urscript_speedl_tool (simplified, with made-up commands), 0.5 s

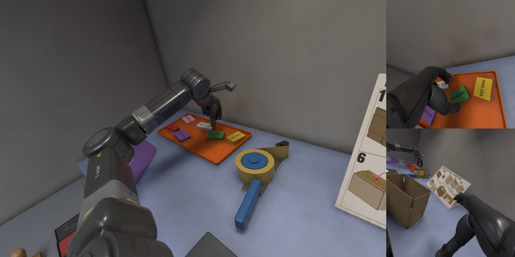R 421 197 -332, -18 91 38, 23 -33 92, 96, tips 14 -27 114, 21 121 114, 4 121 116, -13 122 112, -28 116 93. L 16 355 647, 0 100 0, -29 0 -96, 61, tips 15 -9 124, 23 -84 125, 6 -85 125, -10 -41 66, -21 -39 60. Base. Head 64 24. Camera 1236, -11 49 87, 98 21 0

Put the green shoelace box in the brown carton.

right: speedl(in_tool([0.000, 0.001, 0.000, 0.00, 0.00, 0.00]), a=5)
right: rq_move(0)
right: set_thumb([0.000, 0.000, 0.000])
right: set_index([0.000, 0.000, 0.000])
right: set_middle([0.000, 0.000, 0.000])
right: set_ring([0.000, 0.000, 0.000])
right: set_little([0.000, 0.000, 0.000])
left: speedl(in_tool([0.001, -0.002, 0.103, 0.00, -0.01, -0.02]), a=5)
left: rq_move(92)
left: set_thumb([0.000, 0.000, 0.000])
left: set_index([0.000, 0.000, 0.000])
left: set_middle([0.000, 0.000, 0.000])
left: set_ring([0.000, 0.000, 0.000])
left: set_little([0.000, 0.000, 0.000])
set_base([0.000, 0.000, 0.000])
set_head([0.00, 0.00])
